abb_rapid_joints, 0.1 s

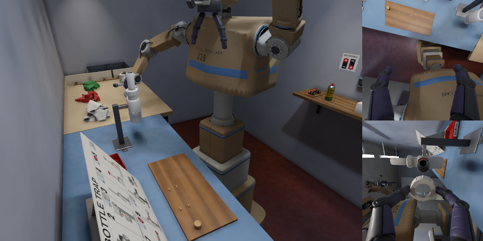R joints 31 71 -89 69 63 76 -84, 322 -358 190, 26 97 0, 0 0 -100, 49, tips 0 -33 146, 0 33 146. L joints 156 13 -99 101 -84 64 -94, 253 125 472, 0 0 -100, 0 -100 0, 126, tips 0 75 146, 0 -74 147. Torso joints 602. Base. Camera 844 704 592, -55 -70 -46, -77 63 -3
T_ROB_R: MoveAbsJ [31.2,70.9,-88.9,68.9,63.4,76.2,-84.5], vmax, fine, tool0;
T_ROB_R: g_MoveTo 49.5;
T_ROB_R: Set_thumb [0.0,-32.6,145.7];
T_ROB_R: Set_index [0.0,33.4,146.2];
T_ROB_L: MoveAbsJ [156.3,12.9,-99.5,101.2,-84.5,64.1,-94.2], vmax, fine, tool0;
T_ROB_L: g_MoveTo 126.1;
T_ROB_L: Set_thumb [0.0,74.5,146.0];
T_ROB_L: Set_index [0.0,-74.0,146.6];
Set_torso [602.2];
Set_base [0.0,0.0,0.0];

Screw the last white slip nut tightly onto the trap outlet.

T_ROB_R: MoveAbsJ [31.2,70.9,-88.9,68.9,63.4,76.1,-84.5], vmax, fine, tool0;
T_ROB_R: g_MoveTo 34.9;
T_ROB_R: Set_thumb [0.0,-12.1,139.9];
T_ROB_R: Set_index [0.0,3.3,137.2];
Set_base [-0.1,-0.2,0.0];
